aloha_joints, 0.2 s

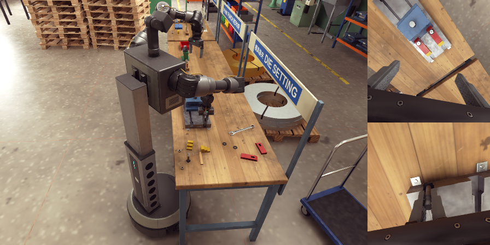R joints 76 11 -117 100 -63 -19 124, 408 -97 66, 0 0 -100, -81 59 0, 11. L joints 125 19 -126 83 -72 35 149, 590 229 447, 0 0 -100, 0 100 0, 110. Torso joints 930. Base. Camera -631 -1040 1163, 51 59 -62, 76 -65 1
[2.181, 0.333, -2.195, 1.444, -1.252, 0.617, 2.599, 1.00, 1.322, 0.185, -2.045, 1.745, -1.098, -0.325, 2.172, 0.10, 0.930, 0.000, 0.000, 0.000]

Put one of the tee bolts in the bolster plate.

[2.182, 0.333, -2.194, 1.446, -1.252, 0.617, 2.600, 1.00, 1.321, 0.149, -2.033, 1.687, -1.102, -0.299, 2.155, 0.00, 0.930, 0.000, 0.000, 0.000]
